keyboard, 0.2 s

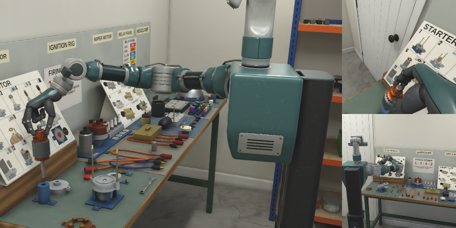R -386 417 1177, 7 94 -34, -98 0 -21, 20, tips 13 29 124, 25 64 126, 6 64 125, -10 43 56, -22 42 51. Base. Camera 656, 1 28 96, 100 -4 0

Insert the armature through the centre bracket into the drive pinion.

> d3 r2 s1 q2 x15
